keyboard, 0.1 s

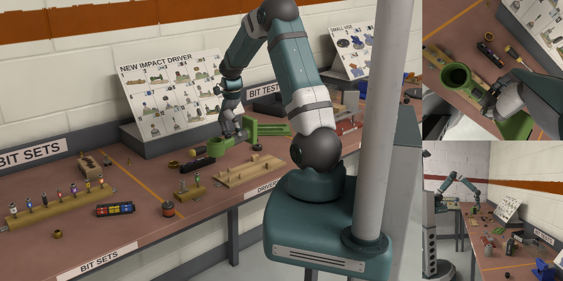R 60 543 1277, 35 80 -49, -46 60 65, 30, tips 15 21 124, 21 67 125, 4 66 125. Base. Camera 690, -2 40 92, 100 4 0

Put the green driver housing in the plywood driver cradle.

> d13 f11 w4 x15
